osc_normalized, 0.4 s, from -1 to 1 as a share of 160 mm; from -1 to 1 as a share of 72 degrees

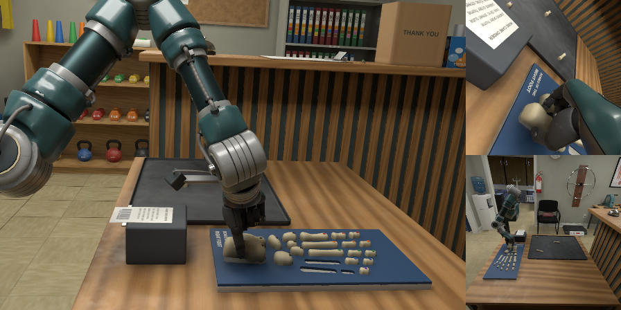R 150 -530 44, -1 -18 -98, 100 -8 0, 17, tips 16 24 124, 15 67 126, 7 44 66, -10 42 59, -21 40 53. Base. Camera -593 -414 413, 96 -12 -26, -11 -99 6

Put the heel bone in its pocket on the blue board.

[-0.004, -0.013, -0.041, -0.016, -0.002, 0.001, 0.95, 0.002, -0.016, 0.006, -0.004, 0.022, 0.009, 0.000, 0.000, 0.000, 0.000, 0.000, 0.000, 0.000, 0.000, 0.000, 0.000, 0.000, 0.000]
